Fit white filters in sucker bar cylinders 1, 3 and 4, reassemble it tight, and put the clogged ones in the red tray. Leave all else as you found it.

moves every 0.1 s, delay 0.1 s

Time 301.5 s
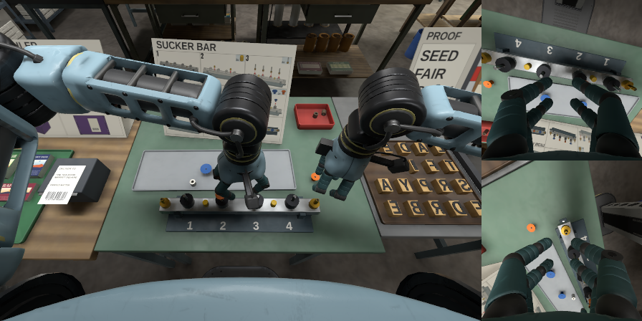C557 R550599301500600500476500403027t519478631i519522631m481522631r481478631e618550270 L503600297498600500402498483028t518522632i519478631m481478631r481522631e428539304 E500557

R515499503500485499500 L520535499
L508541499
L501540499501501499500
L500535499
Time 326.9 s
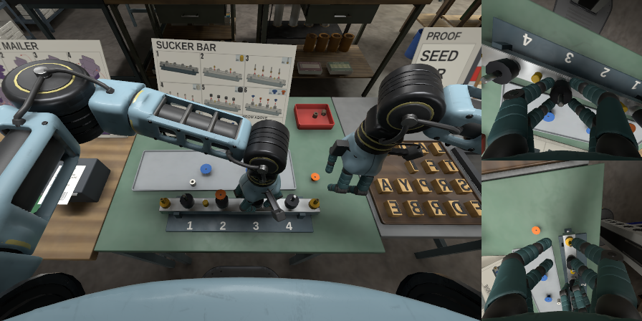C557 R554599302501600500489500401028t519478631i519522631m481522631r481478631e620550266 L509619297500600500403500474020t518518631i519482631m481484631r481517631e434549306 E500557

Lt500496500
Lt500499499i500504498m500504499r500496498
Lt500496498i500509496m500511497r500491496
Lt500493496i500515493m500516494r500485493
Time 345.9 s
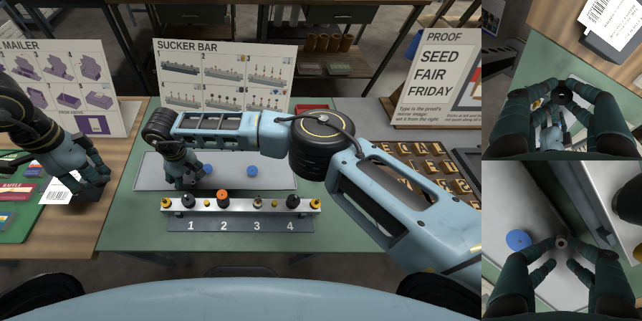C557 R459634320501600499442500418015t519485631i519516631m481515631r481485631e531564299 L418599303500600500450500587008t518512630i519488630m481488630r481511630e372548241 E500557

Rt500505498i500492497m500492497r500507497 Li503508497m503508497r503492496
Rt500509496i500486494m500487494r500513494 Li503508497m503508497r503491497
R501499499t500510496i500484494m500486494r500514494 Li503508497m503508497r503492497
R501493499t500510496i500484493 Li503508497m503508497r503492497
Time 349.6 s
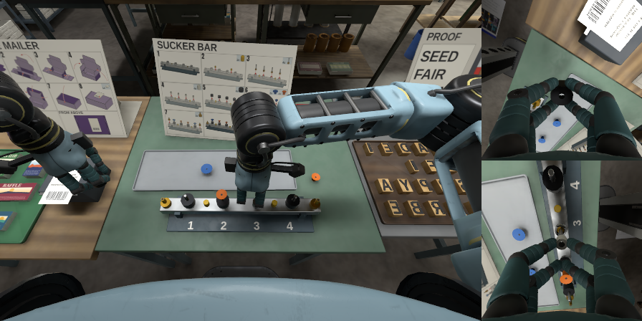C557 R505606298501600500488500401011t519487630i519514630m481506628r481494628e581552303 L417599303500600500450500587008t518512630i519488630m481488630r481511630e372548241 E500557

Li504508497m504508497r503492497
R502500500 Li504508497m504508497r504492497
R502501501 Li504508497m504508497r504491497
R502502500 Li504508497m504508497r504491497
R502503500 Li504508497m504508497r504491497
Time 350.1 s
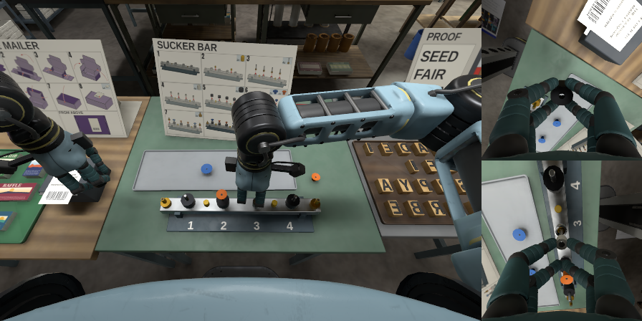C557 R505606298501600500488500401011t519487630i519514630m481506628r481494628e581552303 L417599303500600500450500587008t518512630i519488630m481488630r481511630e372548241 E500557

R501504499 Li504508497m504508497r504492496
R501506499 Li504508497m504508497r504492496
R501509499 Li504508497m504508497r504492496
R501514499 Li504508497m504508497r504492497
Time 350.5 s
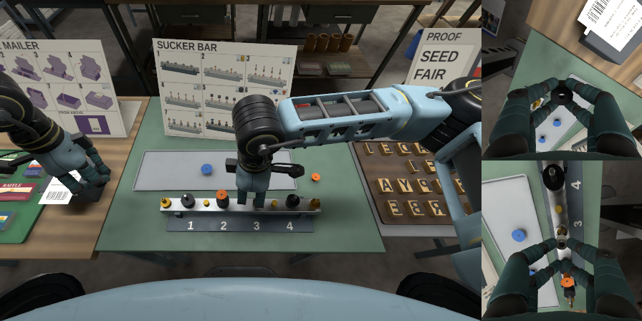C557 R505608298501600500488500401011t519487630i519514630m481506628r481494628e581553303 L417599303500600500450500587008t518512630i519488630m481488630r481511630e372548241 E500557

R501518499 Li504508497m504508497r504492497
R501521499 Li504508497m504508497r504492497
R501520499 Li504508497m504508497r504492497
R501518499 Li504508497m504508497r504491497
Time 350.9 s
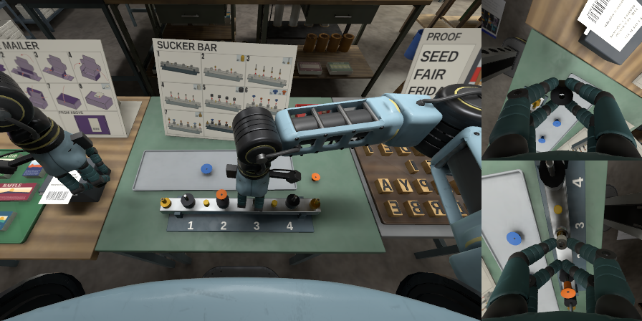C557 R505614298501600499488500401011t519487630i519514630m481506628r481494628e581556303 L417599303500600500450500587008t518512630i519488630m481488630r481512630e372548241 E500557

R501514499 Li504508497m504508497r504491497
R501511499 Li504508497m504508497r504491497
R501508498 Li504508497m504508497r504492496
Li504508497m504508497r504492496
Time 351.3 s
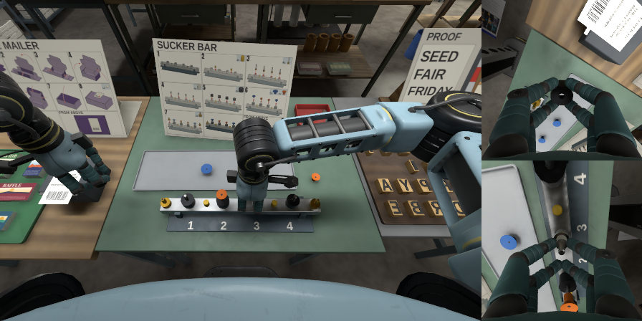C557 R505619298501600499488500401011t519487630i519514630m481506628r481494628e581558302 L417599303500600500450500587008t518512630i519488630m481488630r481511630e372548241 E500557

R501502499 Li504508497m504508497r504492496
Li504508497m504508497r504492497
Li504508497m504508497r504492497
Li504508497m504508497r504492497
Li504508497m504508497r504492497
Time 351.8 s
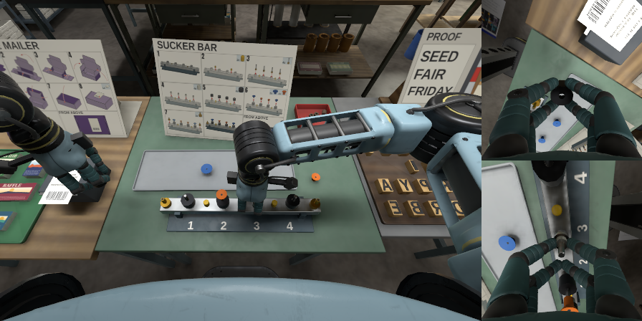C557 R505620298501600500488500401011t519487630i519514630m481506628r481494628e581559302 L417599303500600500450500587008t518512630i519488630m481488630r481512630e372548241 E500557

Rt500508497i500487495m500493497r500507497 Li504508497m504508497r504492497
R501499499t500503499i500495498m500497499r500503499 Li504508497m504508497r504492497
R501498499t500499500i500501500m500501500r500499500 Li504508497m504508497r504491497
R501493499t500497500i500503500m500503500r500497500 Li504508497m504508497r504491497
R501488499t500495500i500505500m500505500r500495500 Li504508497m504508497r504491497
R501478499t500492500i500508500m500511501r500489501 Li504508497m504508497r504492496
R501470499t500494500i500505500m500511502r500489502 Li504508497m504508497r504492496
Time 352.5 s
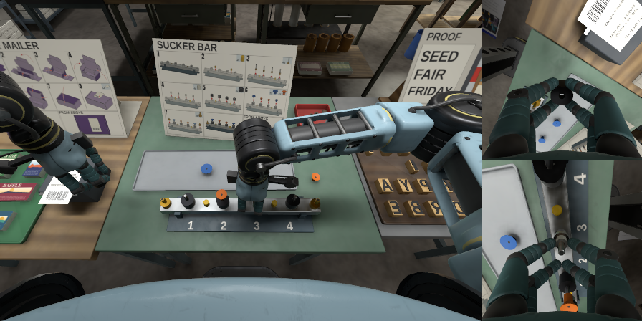C557 R505618298501600500488500401017t519484631i519517631m481508628r481491629e581558302 L417599303500600500450500587008t518512630i519488630m481488630r481511630e372548241 E500557

R501469499m500510502r500490502 Li504508497m504508497r504492496
R501475499 Li504508497m504508497r504492497
R501485499m500504501 Li504508497m504508497r504492497
R501493499 Li504508497m504508497r504492497
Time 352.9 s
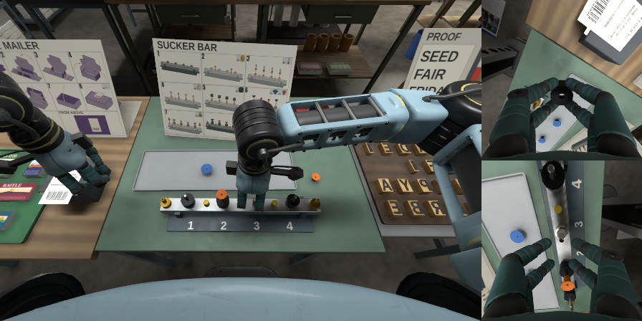C557 R505608298501600500488500401028t519478631i519522631m481520630r481480631e581553303 L417599303500600500450500587008t518512630i519488630m481488630r481511630e372548241 E500557

Li504508497m504508497r504492497
Rr500499500 Li504508497m504508497r504492497
Li504508497m504508497r504492497
Li504508497m504508497r504492497
Rt500499501i500502501m500502501r500498501 Li504508497m504508497r504491497
Rt500489503i500512503m500512503r500488503 Li503508497m504508497r504491497
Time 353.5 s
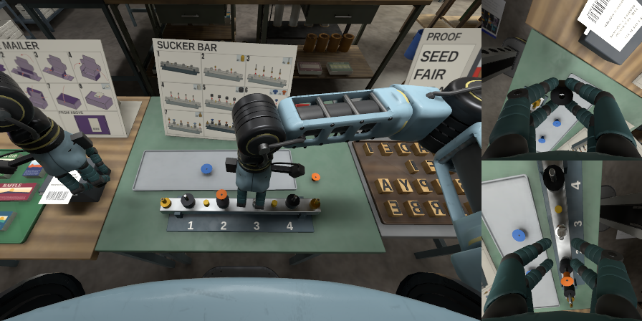C557 R505607298501600500488500401028t519478631i519522631m481521631r481478631e581553303 L417599303500600500450500587008t518512630i519488630m481488630r481512630e372548241 E500557

Rt500476504i500527504m500527504r500473504 Li503508497m504508497r504492497
Rt500466501i500537501m500537501r500462501 Li503508497m504508497r504492496
Rt500469498i500535498m500535498r500465498 Li503508497m504508497r504492496
Rt500478496i500523496m500523496r500477496 Li503508497m504508497r504492496
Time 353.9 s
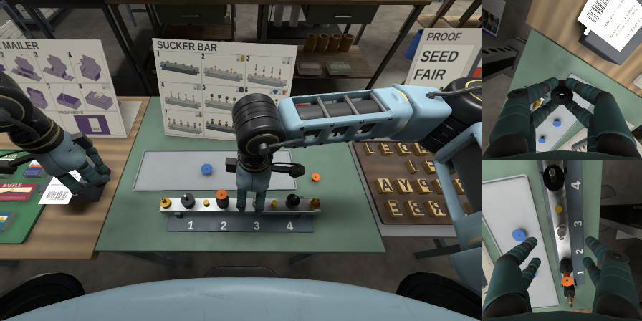C557 R505607298501600500488500401093t519445634i519555634m481554634r481445634e581553303 L417599303500600500450500587008t518512630i519488630m481488630r481511630e372548241 E500557

Li503508497m504508497r504492497
Li503508497m504508497r504492497
Li503508497m504508497r504492497
Rt500511500i500490500m500490500r500510500 Li503508497m504508497r504492497
R503500500t500513500i500488500m500488500r500512500 Li503508497m504508497r504492497
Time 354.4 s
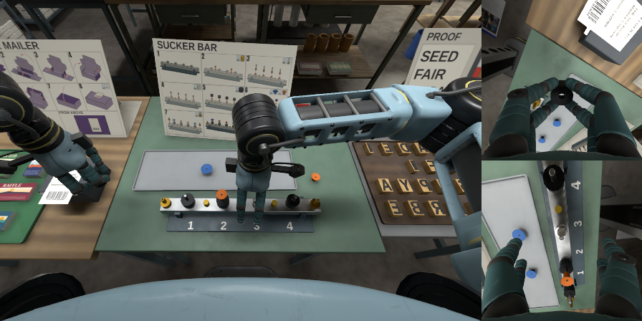C557 R505607298501600500488500401112t519434631i519566631m481566631r481434631e581553303 L417599303500600500450500587008t518512630i519488630m481488630r481512630e372548241 E500557

R506499501t500512500i500489500m500489500r500511500 L504499499i503508497m504508497r504492497
R509499503t500511499i500490499m500490499r500510499 L510499499500499500500i503508497m504508497r504492497
R513499505t500512496i500490500m500490500r500510500 L521499498500497500500i503508497m504508497r504492497
R517500508t500512491i500489497m500489497r500511497 L536499498500496500500i503508497m504508497r504492497
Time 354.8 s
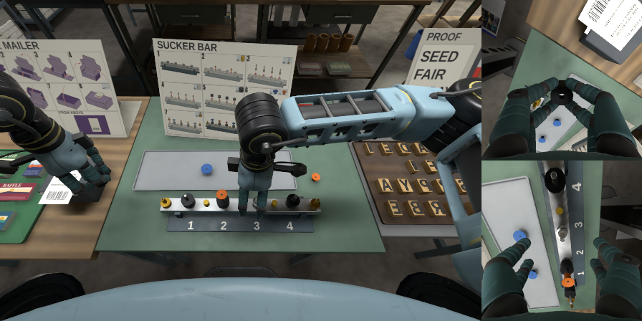C557 R507607299501600500488500401085t519451631i519552631m481551631r481448631e584553302 L419599303500600500450500587008t518512630i519488630m481488630r481512630e372549243 E500557

R521500510t500518483i500489490m500489490r500511490 L551499498500494500500i503508497m504507497r504492497
R525500512t500515484i500486485m500486485r500514485 L566499498500492500500t499495498i503509497m504508497r504491497
R528500513t500511488i500485483m500485483r500515483 L576500497500489500500t499494498i504511496m504510496r504489496e522503571
R530500514t500504496i500487487m500488487r500513487 L581500497500487499500t499493497i504512495m504511495r504488495e533499577
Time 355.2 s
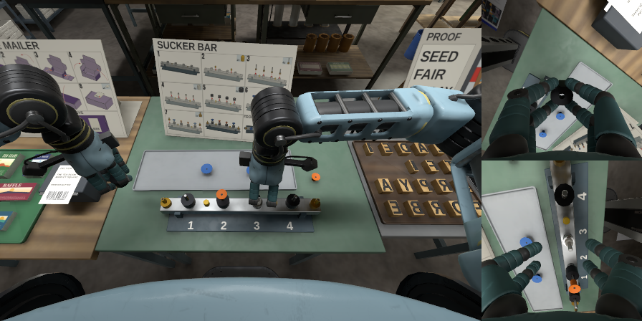C557 R513607302501600500488500401054t518469616i519539624m481539624r481461624e589553300 L433599303500600500445500583008t518512630i519488630m481488630r481512630e374550255 E500557

R530500514t500502498i500491491m500491491r500509491 L582499496500485499500t499492497i504513495m504512495r504487494e544498577
R530500514t500502499i500499500m500499500r500501500 L583499496500483499500i504513495m504512495r504487494
R531499515t500501498i500499498m500499498r500501498 L583499496501482499500i504513495m504512495r504487495
R531499515t500501499i500498499m500498499r500502499 L583500496501482499500t499493497i504513495m504512495r504487495
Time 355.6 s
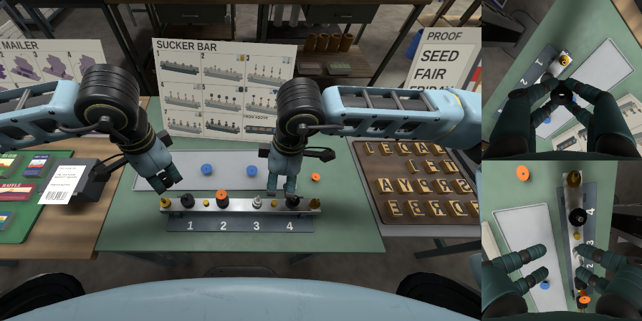C557 R522607307501600499488500401036t518474611i519526612m481527612r481473612e597553294 L460599302500600500432500573007t519511630i519488630m481489630r481511630e387550281 E500557

R531499515t500503499i500493496m500493496r500507496 L583501496501484499500i504513495m504512495r504488495
R530500514t500501500i500499500m500499500r500501500 L583503496500486499500i504513494m504512495r504488494
R530503514t500503498i500497498m500497498r500503498 L578508496500488499500i504512494m504512495r504488494
R529509515t500498500i500502500m500502500r500498500 L570515497500490498500i504512494m504512495r504488494
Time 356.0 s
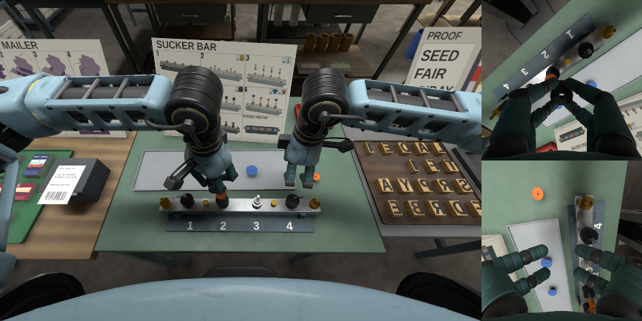C557 R532607312501600499488500401031t518476610i519523610m481523610r481477610e604552288 L487599301499600500419499559007t519511629i519488630m481489630r481511630e412550300 E500557

R529520515 L557519497501492498500i504512495m504512495r504488495
R527534514t500498501e512508486 L541517498501495498500i504512495m504512495r504488495
R526545513e509511488 L525511499501497499500i504512495m504512495r504488495
R522548511 L512506499i504513494m504512495r504488494
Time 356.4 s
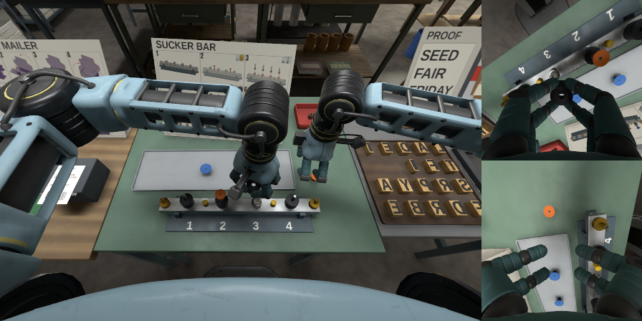C557 R543615319501600499488499401034t518475610i519525610m481525610r481475610e610555282 L509605300499600500413499550007t519511629i519488630m481489630r481511630e434552306 E500557

R519546509 Li504513494m504512495r504488494
R515539507 Lt499496499i503508497m504507497r504492497
R511530504 Li504508497m504507497r504493497
R506519502 L499499499500500499500i504508496m504507497r504492497
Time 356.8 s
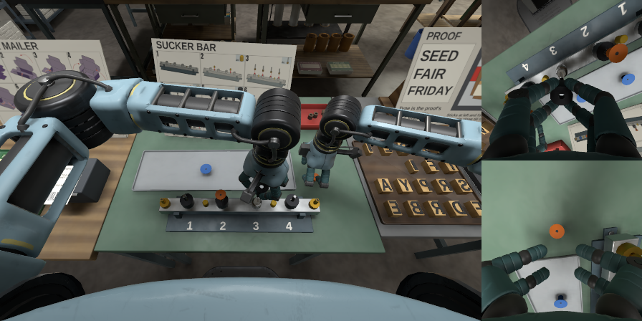C557 R549629322501600499488499401034t518475610i519525610m481525610r481475610e611559280 L511606300499600500413499549007t519511630i519488630m481489630r481511630e435553306 E500557

R503511501 Li504508497m504507497r504492497
R501505500 Li504508497m504507498r504492497
R500503499 Li504508497m504507497r504492497
R499501499 Li504508497m504507497r504492497
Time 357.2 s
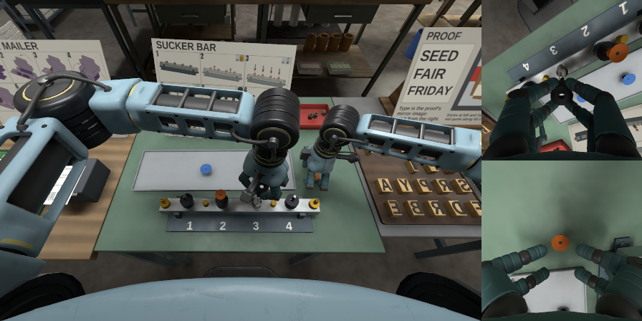C557 R551634323501600499488500401034t518475610i519525610m481525610r481475610e611560280 L511606300500600500413500549008t518512630i519488630m481488630r481511630e435553306 E500557

Li503508497m504507497r504492497
Lt499496498i503508497m504507498r504492497
Li503508497m504507498r504492497
Li503508497m504507498r504492497
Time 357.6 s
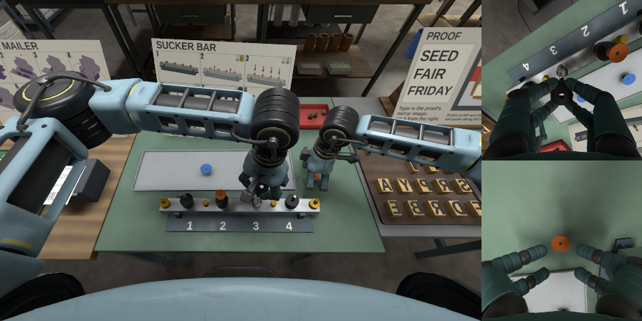C557 R551634323501600500488500401034t518475610i519525610m481525610r481475610e611560280 L511606300500600500413500549008t518512630i519488630m481488630r481511630e435553306 E500557

Li503509497m504508497r504492497
Li503509497m504508497r504492497
Li503509497m504508497r504492497
Li504509497m504508497r504492497
Li504508497m504508497r504492497
Li504508496m504508497r504492497
Li504508496m504508497r504492497
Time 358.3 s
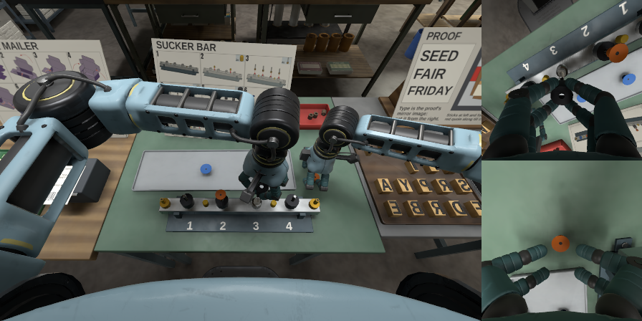C557 R551634323501600500488500401034t518475610i519525610m481525610r481475610e611560280 L511606300500600500413500549008t518512630i519488631m481488630r481512630e435553306 E500557

Li504508496m504508497r504492497
L498500499i504508497m504507497r504492497
R498499499 L497500499i504508497m504507497r504492497
Li504508497m504508497r504492497
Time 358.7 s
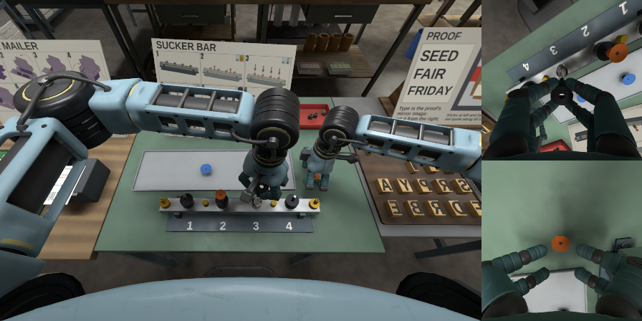C557 R551634323501600500488500401034t518475610i519525610m481525610r481475610e611560280 L511606300500600500413500549008t518512630i519488630m481488630r481512630e434553306 E500557

Li504508497m504507497r504492497
Li504508497m504507497r504492497
Li504508497m504507497r504492497
Li504508497m504508497r504492497
R499500499 Li504508497m504508497r504492497
R499503499 L497500497500497500500i504508497m504508497r504492497
R499508499 L496501493500494500500i504508497m504508497r504492497
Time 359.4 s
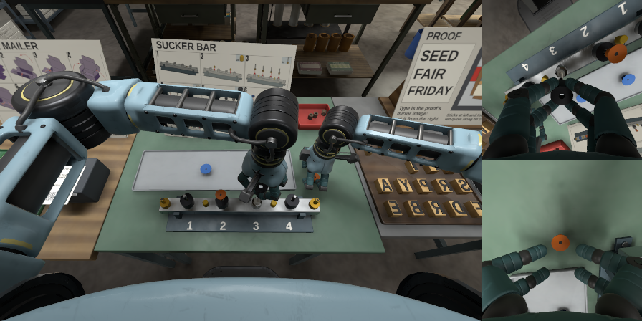C557 R551634323501600500488500401034t518475610i519525610m481525610r481475610e611560280 L511606300500600500413500549008t518512630i519488630m481489630r481512630e434553306 E500557

R499514499 L495502491500492500500i504508497m504508497r504492497
R500518498t500503499i500498499m500498499r500502499 L495503490500492500500i504508497m504508497r504492497
R500517498t500511499i500489499m500489499r500511499 L496505493i504508497m504508497r504492497
R499514499t500511499 L498507495i504508497m504508497r504492497
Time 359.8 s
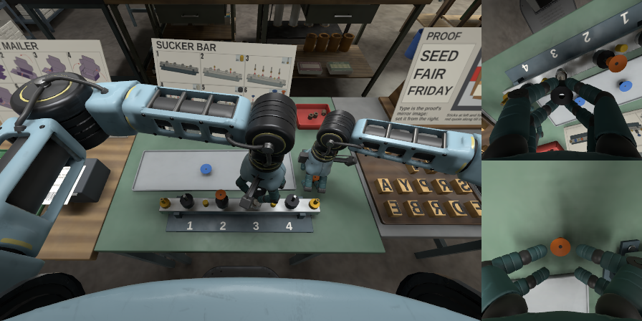C557 R551638323501600500488500401033t518475610i519525610m481525610r481475610e610562280 L509607298500600500409500542008t518512630i519488630m481489630r481512630e433554306 E500557

R499508499t500509500i500490500m500490500r500510500 L499510498i504508497m504508497r504492497
Rt500502499i500497498m500497498r500503498 L499511499i504508497m504508497r504492497
Rt500503498i500495497m500495497r500505497 L499511499i504508497m504508497r504492497
Rt500505497i500492495m500493496r500507496 L499510499i504508497m504508497r504492497
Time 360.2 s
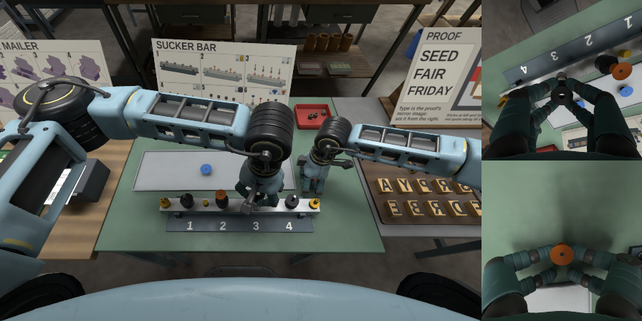C557 R551642323501600500488500401013t518486608i519515609m481514608r481486608e610564280 L509611297500600500409500540008t518512630i519488630m481489630r481512630e433556305 E500557

Ri500493496m500494496r500506496 L499509499i504508497m504508497r504492497
Ri500493497m500495498r500505498 L499508499i504508497m504508497r504492497
Rt500504498m500497499r500503499 L499506499i504508497m504508497r504492497
Rt500504498i500494497 L499504499i504508497m504508497r504492497
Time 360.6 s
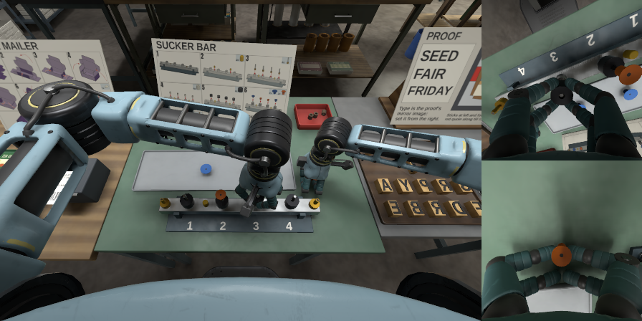C557 R551642323501600500488500401007t518488607i519511607m481508604r481492604e610564280 L509614297500600500409500540008t518512630i519488630m481489630r481512630e433557305 E500557

Rm500498500r500502500 Li504508497m504508497r504492497
Li504508497m504508497r504492497
Li504508497m504508497r504492497
Li504508497m504508497r504492497
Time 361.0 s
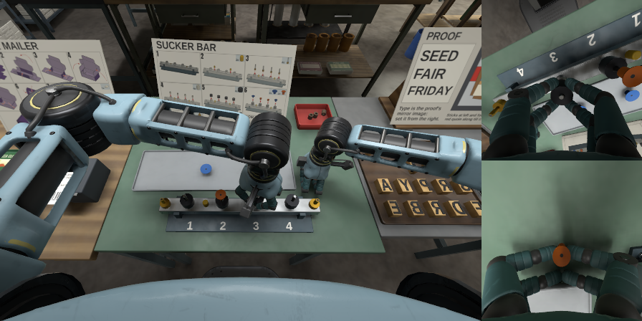C557 R551642323501600500488500401006t518489607i519511607m481507605r481493605e610564280 L509615297500600500409500540008t518512630i519488630m481489630r481512630e433557305 E500557

R499497499 Li504508497m504508497r504492497
R499494499t500504499i500495498m500499500r500501500 Li504508497m504508497r504492497
R499487499 Li504508497m504508497r504492497
R499482499t500503499 Li504508497m504508497r504492497
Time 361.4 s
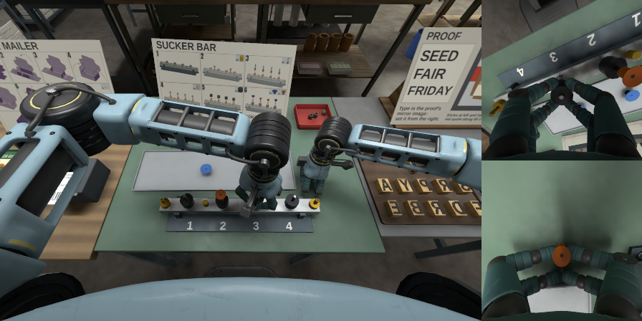C557 R551641323501600500488500401006t518489608i519511608m481507605r481493605e610563280 L509615297500600500409500540008t518512630i519488630m481489630r481512630e433557305 E500557

R499481499t500502499i500496498m500500501r500500501 Li504508497m504508497r504492497
R499484500i500497498m500501501r500499501 Li504508497m504508497r504492497
R499489499t500501500i500498499m500502501r500498501 Li504508497m504508497r504492497
R500494499m500503501r500497501 Li504508497m504508497r504492497
